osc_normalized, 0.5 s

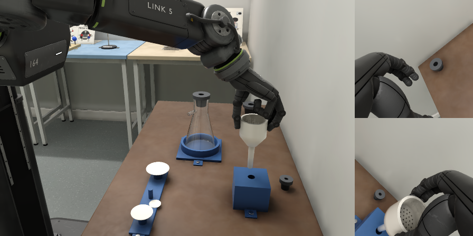R 661 -186 180, 0 0 -100, 99 13 0, 45, tips 12 7 105, 20 65 105, 5 65 105, -8 35 48, -18 35 43. L 470 298 272, 0 0 -100, -100 -9 0, 54, tips 13 -6 104, 20 -73 105, 6 -72 105, -8 -34 55, -18 -33 50. Camera 602 -724 425, -16 90 -41, 99 17 -1

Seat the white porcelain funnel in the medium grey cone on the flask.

[-0.325, 0.509, 0.342, 0.000, 0.000, 0.000, 0.24, 0.000, 0.000, 0.000, 0.000, 0.000, 0.000, 0.000, 0.000, 0.000, 0.000, 0.000, 0.000, 0.000, 0.000, 0.000, 0.000, 0.000, 0.000, 0.000, 0.000, 0.000, -0.33, 0.000, 0.000, 0.000, 0.000, 0.000, 0.000, 0.000, 0.000, 0.000, 0.000, 0.000, 0.000, 0.000, 0.000, 0.000]
